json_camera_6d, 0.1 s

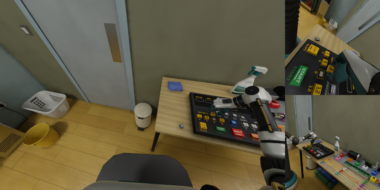R 464 120 638, 1 66 75, -91 -30 27, 12, tips 15 26 124, 16 62 126, 6 45 63, -10 43 56, -22 42 50. Base. Camera 649, 0 -67 -75
{"arm": {"position": [0.464, 0.120, 0.638], "rotation": [-0.405, 0.691, -0.598, -0.914, -0.301, 0.272], "gripper": 0.012, "thumb": [0.015, 0.026, 0.124], "index": [0.016, 0.062, 0.126], "middle": [0.006, 0.045, 0.063], "ring": [-0.010, 0.043, 0.056], "little": [-0.022, 0.042, 0.050]}, "base": [0.000, 0.000, 0.000]}

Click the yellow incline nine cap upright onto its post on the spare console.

{"arm": {"position": [0.477, 0.134, 0.627], "rotation": [-0.250, 0.725, -0.642, -0.968, -0.183, 0.170], "gripper": 0.000, "thumb": [0.016, 0.040, 0.121], "index": [0.018, 0.049, 0.122], "middle": [0.006, 0.044, 0.063], "ring": [-0.010, 0.043, 0.056], "little": [-0.021, 0.041, 0.051]}, "base": [0.000, 0.000, 0.000]}
